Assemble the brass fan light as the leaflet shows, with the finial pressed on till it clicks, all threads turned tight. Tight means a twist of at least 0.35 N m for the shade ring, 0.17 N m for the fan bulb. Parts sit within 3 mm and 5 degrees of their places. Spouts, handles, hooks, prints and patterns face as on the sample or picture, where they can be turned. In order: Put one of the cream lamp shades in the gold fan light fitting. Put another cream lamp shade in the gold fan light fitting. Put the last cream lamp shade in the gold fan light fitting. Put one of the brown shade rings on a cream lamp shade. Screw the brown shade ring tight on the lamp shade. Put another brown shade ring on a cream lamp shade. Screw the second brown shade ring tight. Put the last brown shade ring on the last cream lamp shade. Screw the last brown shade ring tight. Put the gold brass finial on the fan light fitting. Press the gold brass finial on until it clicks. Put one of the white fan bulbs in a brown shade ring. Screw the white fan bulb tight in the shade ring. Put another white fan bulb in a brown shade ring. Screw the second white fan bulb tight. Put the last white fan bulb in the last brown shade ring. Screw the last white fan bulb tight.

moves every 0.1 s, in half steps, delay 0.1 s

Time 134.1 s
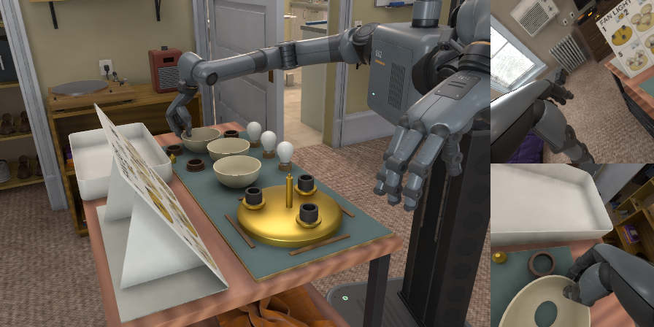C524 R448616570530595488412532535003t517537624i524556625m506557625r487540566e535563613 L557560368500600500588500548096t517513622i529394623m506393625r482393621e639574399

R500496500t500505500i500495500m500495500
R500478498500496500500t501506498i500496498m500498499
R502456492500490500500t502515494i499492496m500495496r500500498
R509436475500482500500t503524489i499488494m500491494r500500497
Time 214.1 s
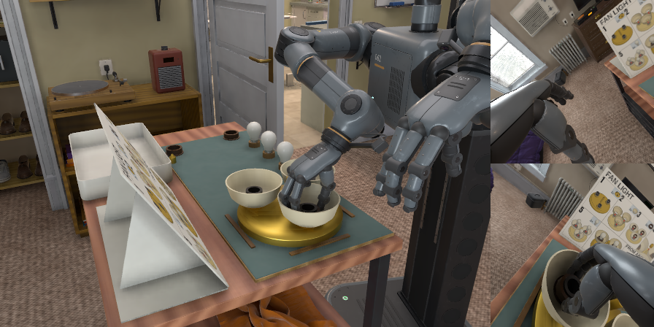C524 R530611437495600498406495465044t510515623i526574625m506577625r486542556e532544533 L556560368500600500588500548096t517513622i529394623m506393625r482393621e639574399

R503500507502500500500t500498500i500501500m500501500
R501500506500494500500t500497500i500501500
R501500506500484500500t501494500i500503500m500503500r500500501
R501502506500464500500t504496500i500505499m500505499r500499505
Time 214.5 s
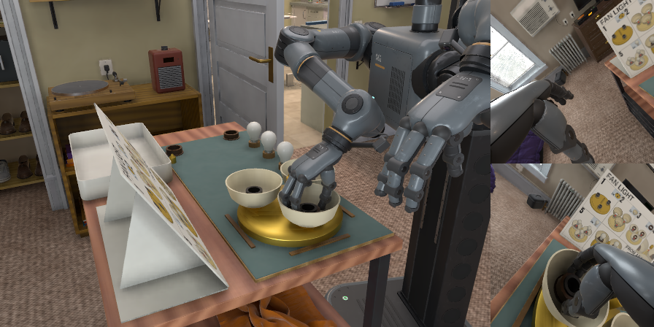C524 R530611437495600497408494462049t510513623i526577625m506580625r486542556e531544535 L557560368500600500588500548096t517513622i529394623m506393625r482393621e639574399

R501502504502444500500t506498500i500505499m500504499r500498507e477490544
R499502504502456500500t506499500i500502500r500498507
Rt504499500m500502500r500499505
Rt503500500r500500503
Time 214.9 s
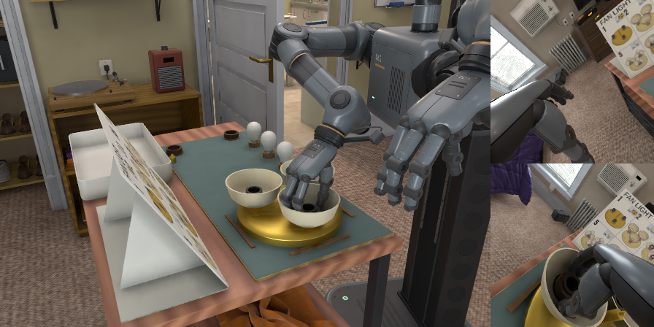C524 R530611438495600497423494437053t517512623i527582624m506582624r487540564e528542541 L557559369500600500588500548096t517513622i529394623m506393625r482393621e639574399

Ri500499500r500500502
Rt501502501i500498500m500499501
R498502500t499505500i500495500m500496500
R498502500500504498500m500495500
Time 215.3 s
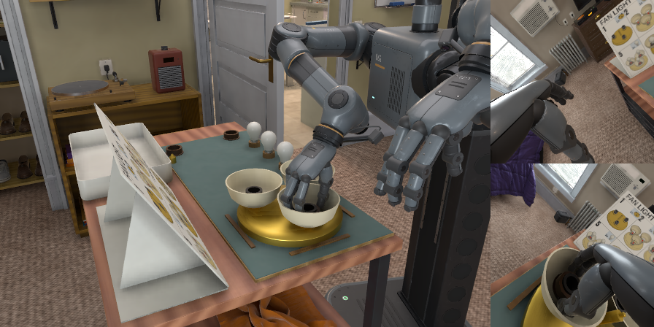C524 R530611438495600497423494437051t518514624i527580625m506582625r487540566e528542541 L557560368500600500588500548096t517513622i529394623m506393625r482393621e639574399

R498502500500506498500t499504500i500501500m500495500
R500500500500510500500t499500500i500499500m500500501
R500504502500526500500t501514498i499493499m500494499r500500499
R500508500500544500500t503530493i499485498m500486496r500500497
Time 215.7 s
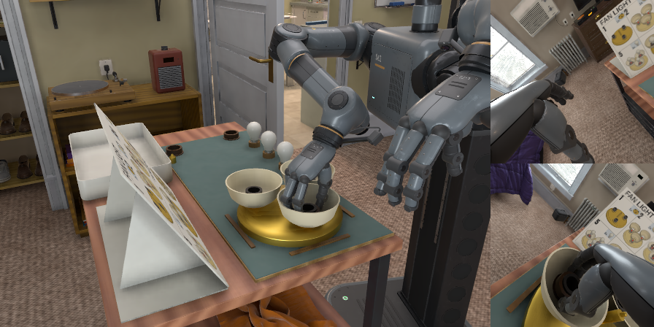C524 R530611438496600497419495442047t517515624i526579625m506579625r487540566e529543539 L557560368500600500588500548096t517513622i529394623m506393625r482393621e639574399

R500506500500544500500t505541487i498479496m500480493
R500506502500532500500t507539487r500500497e515500474
R499504504500520500500t511540486i498479495m500477492r500500497
Rt514540486r500500497
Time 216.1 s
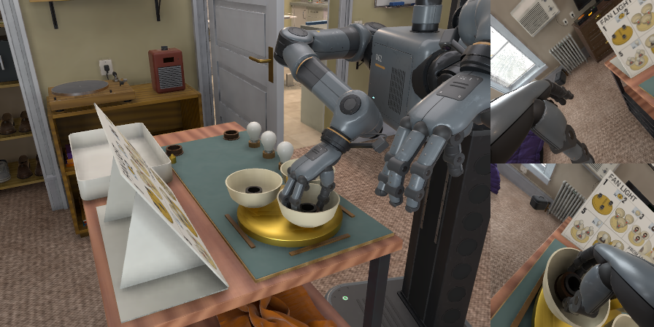C524 R530611437495600497407494465042t510519623i526576624m506579625r487540563e532544534 L557560368500600500588500548096t517513622i529394623m506393625r482393621e639574399

Rr500500497
hold
Rt513533491i498483497m500481495r500500498
R497502506t505513498i499494499m500493498r500500501
R495498505502502500500t500499500i500501500m500501500
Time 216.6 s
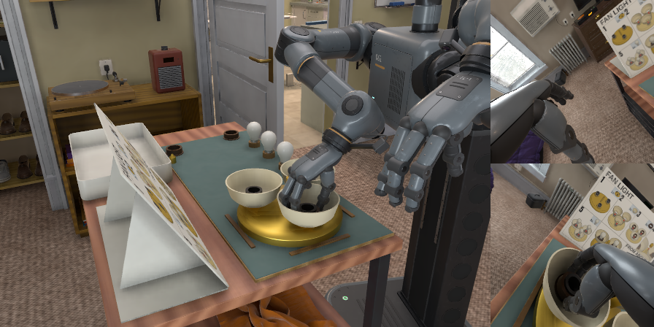C524 R530611437495600498406495465043t510519623i526577625m506579625r487540559e532544533 L557560368500600500588500548096t517513622i529394623m506393625r482393621e639574399

Rt500499500i500501500
R495498505500502500500t500499500i500501500m500501500
R497498504500494500500t500499500i500502500m500502500
R499498504500484500500t501496500i500504500m500505500r500500501
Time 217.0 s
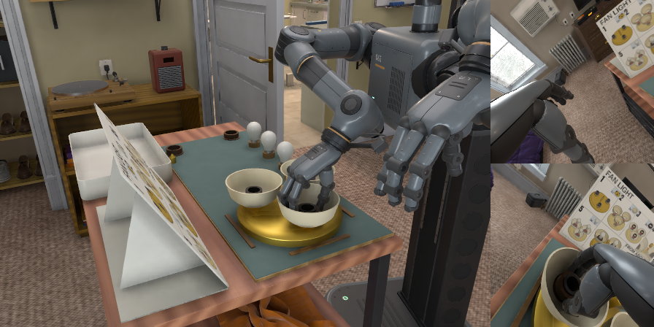C524 R530611438495600498407495464048t510516623i527580625m506581625r487540560e532544534 L557560368500600500588500548096t517513622i529394623m506393625r482393621e639574399

R498500502500462500500t504494500i500505500m500506500r500500503
R498500502500444500500t505496500i500503500m500506500r500500504
R498500502500456500500t505498501i500501500m500507500r500500504
Rt504498501i500498500m500507500r500500503
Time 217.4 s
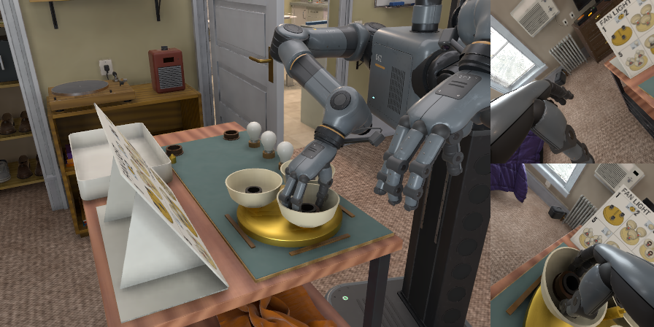C524 R530611438496600497422495438053t515513623i527584625m506582624r487540565e528543541 L557559369500600500588500548096t517513622i529394623m506393625r482393621e639574399

Rt503498501i500497500m500507500
Rt502497500m500508500r500500501
Rt501500500i500498500m500501500
Rt500504500i500495500m500496500
R496502497500504500500t499504500i500499500
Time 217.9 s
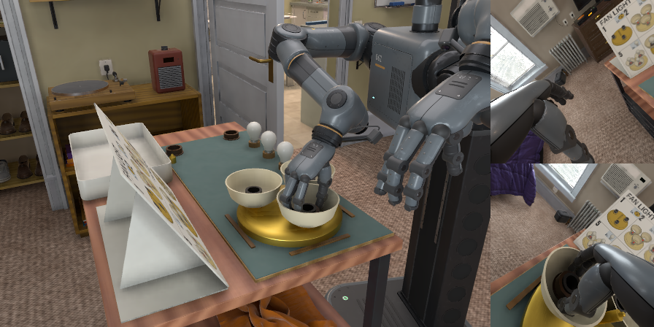C524 R530611438496600497423495437051t518514624i527581625m506583624r487540566e528543542 L557559368500600500588500548096t517513622i529394623m506393625r482393621e639574399

R498502498500506500500t499504500i500501500m500495500
R500502500500510500500t499499500m500495500
R500504500498526500500t500500499i500499500m500500501e510500480
R500508500500544500500t501514498i499492500m500494499r500500499
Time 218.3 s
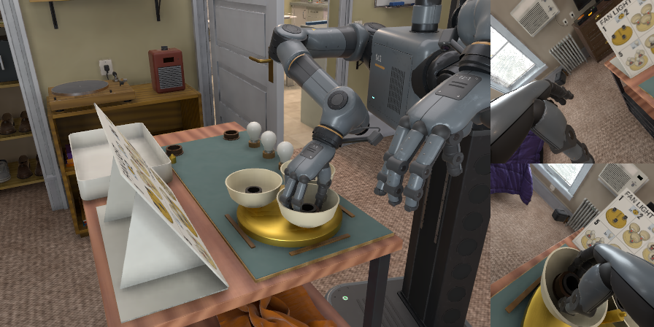C524 R530611438495600497419495442048t516515624i527581625m506578625r487540566e529543539 L557559368500600500588500548096t517513622i529394623m506393625r482393621e639574399

R500506500500544500500t503531493i499484498m500487496r500500497
R502502498500532500500t505541487i498480496m500480493
R500502500500518500500r500500497
Rt510540486i498478495m500478493r500500497
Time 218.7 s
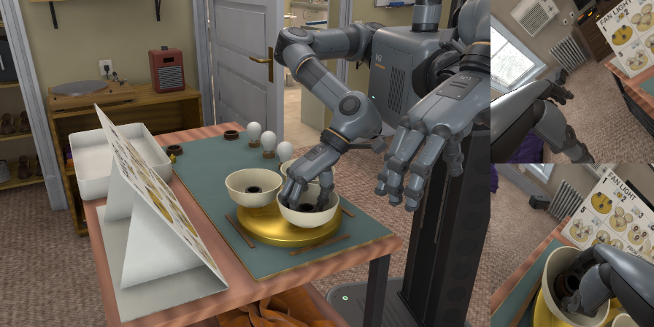C524 R530612438495600498406495466042t512519623i526578625m506578624r487540564e532545534 L557560368500600500588500548096t517513622i529394623m506393625r482393621e639574399

Rr500500497
Rt512540486r500500497
R498502502500504500500
R498502502500516500500t513540486r500501497e509496487
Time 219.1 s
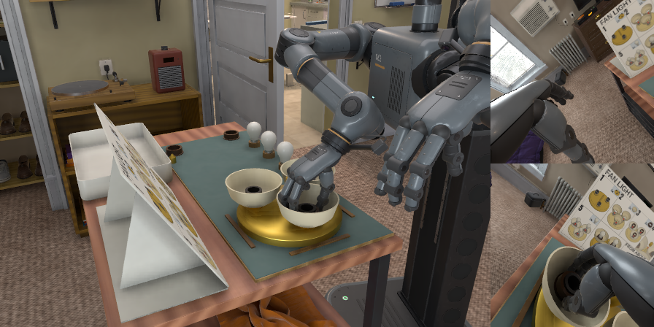C524 R530612438495600498406495466042t512519623i526578625m506578625r487540560e532545533 L557560368500600500588500548096t517513622i529394623m506393625r482393621e639574399

R500502502500530500500e520488471
R500502502502530500500e522482472
R500502502502522500500t515540486r500501499
R499502504500514500500
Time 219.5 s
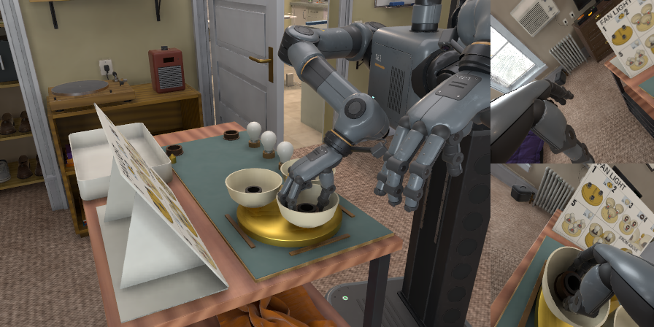C524 R530612437495600499402495481041t510519623i526577625m506577624r487541557e535543529 L557560368500600500588500548096t517513622i529394623m506393625r482393621e639574399

Rt517540486r500502499
hold
Rt518541485i498478495
Rt514533490i498482496m500483494e505492493
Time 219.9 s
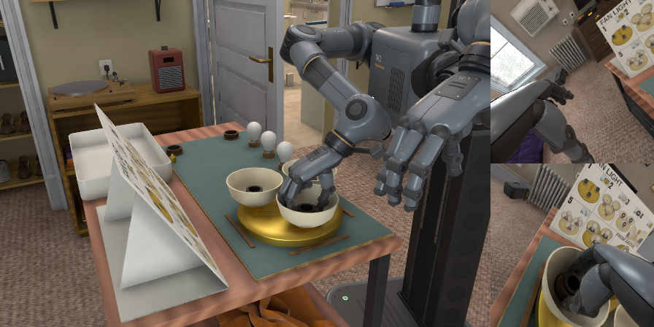C524 R530612438495600499402495483041t510519623i526577625m506577624r486543556e535543529 L557560368500600500588500548096t517513622i529394623m506393625r482393621e639574399

R502500502500504500500t506513498i499493499m500493498
R500496502500502500500t499500500i500501500m500501500e505486495
R500494502500500500500t500499500i500501500m500501500e502486500
R502490500t500499500i500501500m500502500
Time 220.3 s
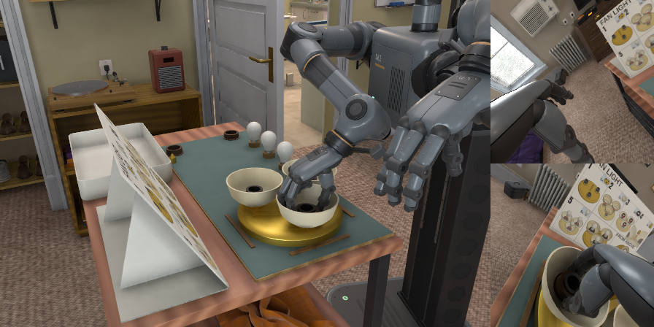C524 R529611438495600500402495483045t510517623i526579625m506578625r486543556e536540529 L557560368500600500588500548096t517513622i529394623m506393625r482393621e639574399

R502474500500500500500t500499500i500502500m500502500
R500454500t501495500i500505500m500505500r500499501
R497430506500498500500t504494500r500499505
R491414515500496500500t505496500i500501500m500501500r500499505e490456529
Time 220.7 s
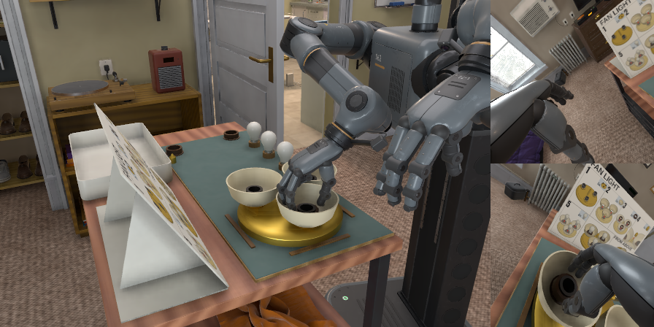C524 R530604438495600499402495482052t511514623i527583625m506582625r486543557e535536530 L557560368500600500588500548096t517513622i529394623m506393625r482393621e639574399

R474424540500490500500t504499500i500498500m500498500r500499505e475458556
R456448569500486500500t503501500i500497500r500499505e460466588
R442476588500484500500r500499504e457478608
R440498596500482500500r500499503
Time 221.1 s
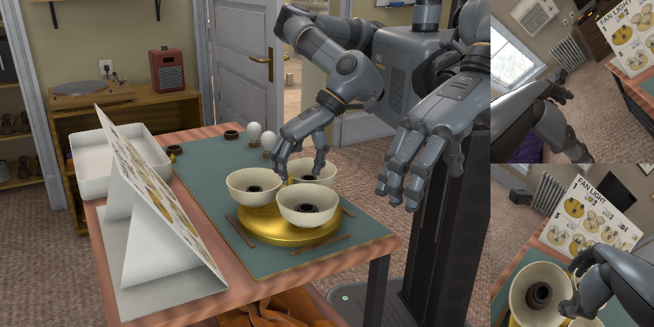C524 R523590448495600498403495474053t516512623i527582625m506581625r487541564e528528547 L557560368500600500588500548096t517513622i529394623m506393625r482393621e639574399

R444510599500482500500r500499502
R446516599500482500500
R448518598500480500500e491504620
R450516600502480500500
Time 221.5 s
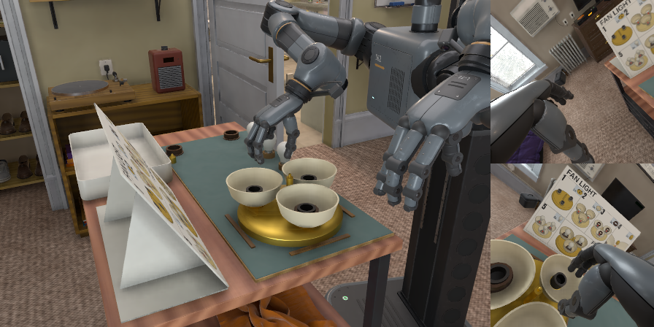C524 R511593469495600497408494461052t516512623i527581625m506581625r487540566e523530573 L557560368500600500588500548096t517513622i529394623m506393625r482393621e639574399

R454516601502480500500
R456518601500478500500
R457518604500478500500e534508617
R459518606500478500500e546502611
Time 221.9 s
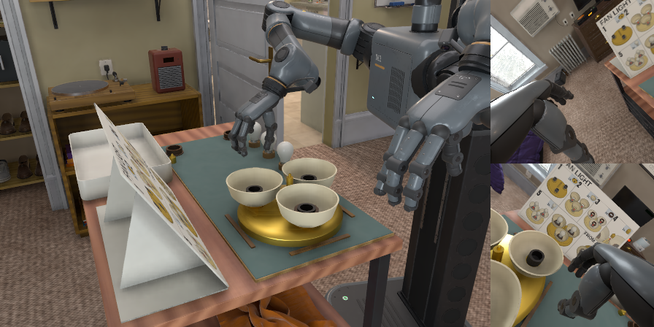C524 R501597491495600497415494447052t516512623i527581625m506581625r487540567e528532599 L557560368500600500588500548096t517513622i529394623m506393625r482393621e639574399

R463518605500478500500e552500598
R467518606502478498500
R469516606502478500500
R471518608500478500500
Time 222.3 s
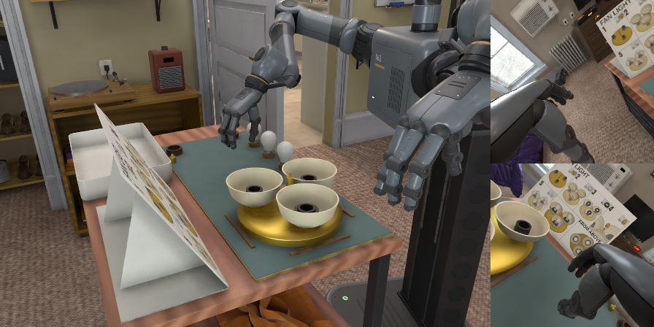C524 R494600514496600497425495434052t516512623i527581625m506581625r487540567e540532619 L557559368500600500588500548096t517513622i529394623m506393625r482393621e639574399

R473518609500480500500
R477518610502480500500
R478516610502478500500
R480518610502478500500
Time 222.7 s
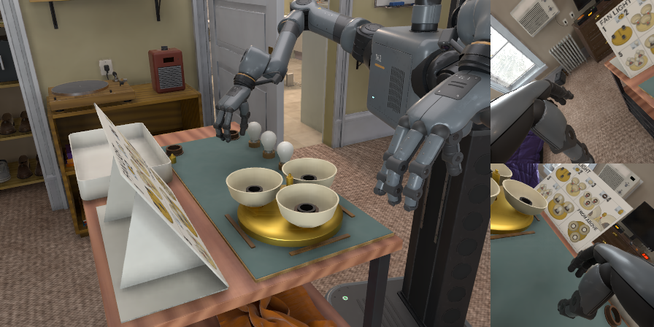C524 R489604537497600496437494423052t516512623i527581625m506581625r487540567e554531631 L557559368500600500588500548096t517513622i529394623m506393625r482393621e639574399

R482518611502480500500
R486518611502480498500
R491518610502480498500
R493520609500482500500
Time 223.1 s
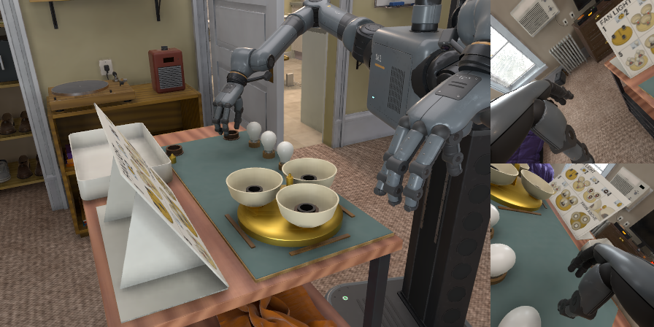C524 R485608561497600495449495414052t516512623i527581625m506581625r487540567e564531636 L557560368500600500588500548096t517513622i529394623m506393625r482393621e639574399

R496520603500484500500
R498522595500484500500
R498522573502488498500e504500501
R499522549502492498500
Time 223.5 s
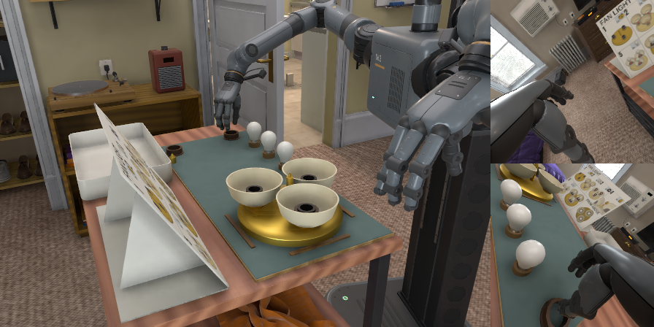C524 R485613582497600495459494409052t516512623i527581625m506581625r487540567e568531638 L557559368500600500588500548096t517513622i529394623m506393625r482393621e639574399

R499514524
R502506509500498500500
R500500500
R500500500
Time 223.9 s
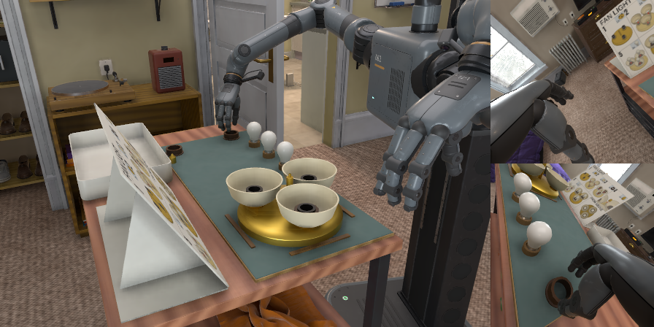C524 R485615587498600495461494408052t516512623i527581625m506581625r487540567e568532638 L557560368500600500588500548096t517513622i529394623m506393625r482393621e639574399

R500502500t501498501i500502500m500502500
R500510500
R500520498t500498500m500502500
R500524498
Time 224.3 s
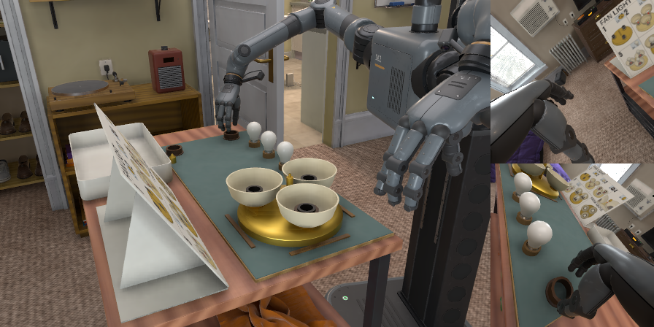C524 R485616587498600495461495408056t517510624i527583625m506583625r487540567e567532638 L557560368500600500588500548096t517513622i529394623m506393625r482393621e639574399

R500524500
R500520500
R502516500
R500508500
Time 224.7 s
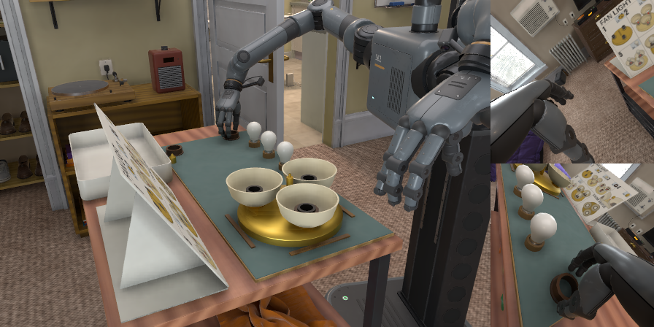C524 R485621587498600495461495408057t517510623i527583625m506583625r487540567e566533638 L557560368500600500588500548096t517513622i529394623m506393625r482393621e639574399

R500502500
hold
hold
Rt500503500i500498500m500498500
Rt500509500i499492500m500492500
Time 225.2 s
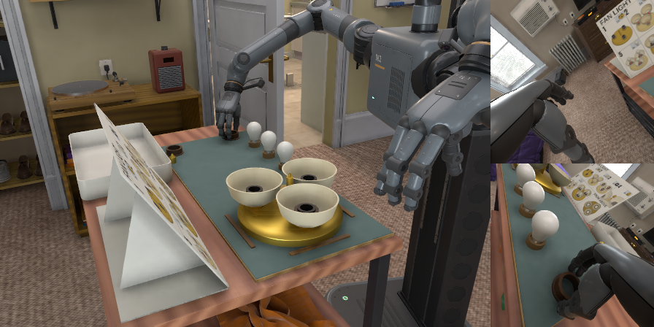C524 R485622587498600495461495408056t517510623i527583625m506583625r487540567e566533638 L557560368500600500588500548096t517513622i529394623m506393625r482393621e639574399

Rt500513500i499488500m500488500
Rt500502500i500499500m500499500
Rt501507499i500499499m500499499r500500499
Rt502516498i500495499m500496498r500500497
